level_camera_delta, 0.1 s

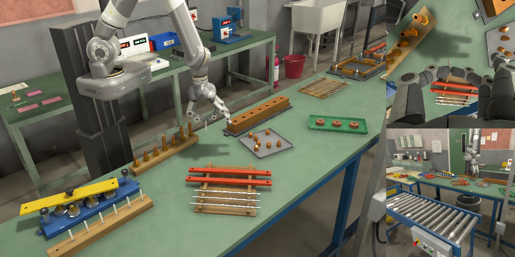R -1 641 1174, 5 100 0, 100 -5 -1, 0, tips 0 -14 157, 30 97 176, 0 10 159, -30 97 176. Base. Camera 801, -4 50 87, 100 9 0

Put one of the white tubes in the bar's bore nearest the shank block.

R536504540500500499500t500505497i500500500m500492496r500500500 B500500500
